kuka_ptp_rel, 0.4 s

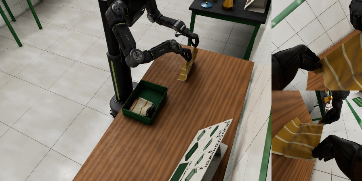R joints 49 35 -80 105 21 -45 -3, 517 -31 995, 56 -14 -82, 25 97 0, 0, tips 11 37 105, 19 44 106, 3 39 106, -11 38 102, -23 39 92. L joints -1 20 -21 113 -7 -45 37, 515 146 994, 42 -14 -90, -91 -1 -43, 0, tips 13 -32 105, 19 -43 106, 4 -40 106, -11 -38 102, -23 -40 92. Torso joints 902. Base. Camera 825 -1242 2075, -35 56 -75, 88 47 -7

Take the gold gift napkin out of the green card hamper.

R: PTP_REL {A1 -1.64, A2 -5.11, A3 1.85, A4 -10.86, A5 -0.49, A6 1.68, A7 2.88}
R: SET_thumb({thumb_x 0.6, thumb_y 3.9, thumb_z -1.8})
R: SET_index({index_x 0.4, index_y -0.9, index_z -0.6})
L: PTP_REL {A1 6.84, A2 -1.52, A3 -1.90, A4 -10.68, A5 4.62, A6 -0.27, A7 -1.70}
L: GRIP(0.1)
